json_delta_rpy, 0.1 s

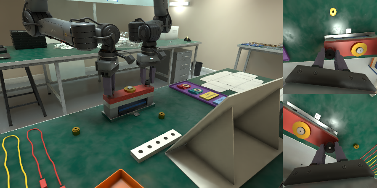R 216 -98 904, 0 0 -100, 69 -73 0, 32. L 212 94 904, 0 0 -100, -24 -97 0, 33. Base. Camera 788 -382 1179, -72 55 -42, 60 80 3

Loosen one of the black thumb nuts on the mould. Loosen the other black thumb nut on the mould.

{"right": {"rotation": {"roll": 0.0, "pitch": 0.0, "yaw": -0.3}, "grip": 0.47}, "left": {"rotation": {"roll": 0.0, "pitch": 0.0, "yaw": 0.1}, "grip": 0.46}}
